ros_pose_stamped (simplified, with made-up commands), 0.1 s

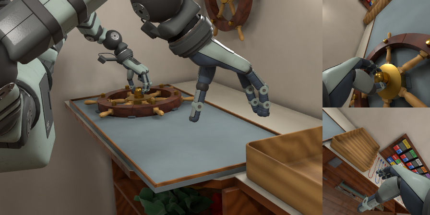R 441 -409 241, 0 1 -100, 100 7 0, 81, tips 13 -10 103, 18 89 104, 3 90 105, -11 90 102. L 380 515 65, 0 0 -100, -85 53 0, 23, tips 11 -20 104, 21 -56 105, 6 -56 105, -8 -36 47. Base. Camera 267 -1051 438, 11 96 -27, 99 -14 -7
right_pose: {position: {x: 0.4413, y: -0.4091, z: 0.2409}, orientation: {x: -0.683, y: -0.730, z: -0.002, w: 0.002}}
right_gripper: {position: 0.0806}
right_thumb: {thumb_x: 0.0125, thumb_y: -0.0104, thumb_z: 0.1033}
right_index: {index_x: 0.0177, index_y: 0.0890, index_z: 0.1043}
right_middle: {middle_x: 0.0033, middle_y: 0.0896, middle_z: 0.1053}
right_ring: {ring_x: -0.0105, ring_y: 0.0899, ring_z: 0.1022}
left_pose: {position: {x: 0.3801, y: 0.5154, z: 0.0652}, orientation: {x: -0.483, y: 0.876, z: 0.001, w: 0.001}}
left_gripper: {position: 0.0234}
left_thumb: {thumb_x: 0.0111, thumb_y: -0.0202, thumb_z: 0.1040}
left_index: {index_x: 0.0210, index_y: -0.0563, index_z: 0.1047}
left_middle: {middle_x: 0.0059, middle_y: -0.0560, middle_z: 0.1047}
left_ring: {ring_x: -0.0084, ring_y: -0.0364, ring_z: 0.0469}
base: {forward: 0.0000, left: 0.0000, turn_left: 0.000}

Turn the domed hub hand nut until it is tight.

right_pose: {position: {x: 0.4413, y: -0.4094, z: 0.2408}, orientation: {x: -0.683, y: -0.730, z: -0.003, w: 0.002}}
left_pose: {position: {x: 0.3805, y: 0.5133, z: 0.0643}, orientation: {x: -0.261, y: 0.965, z: 0.000, w: -0.004}}
left_gripper: {position: 0.0087}
left_thumb: {thumb_x: 0.0182, thumb_y: -0.0581, thumb_z: 0.0850}
left_index: {index_x: 0.0174, index_y: -0.0365, index_z: 0.0969}
left_middle: {middle_x: 0.0044, middle_y: -0.0371, middle_z: 0.0956}
left_ring: {ring_x: -0.0084, ring_y: -0.0367, ring_z: 0.0465}
base: {forward: 0.0000, left: -0.0001, turn_left: 0.000}
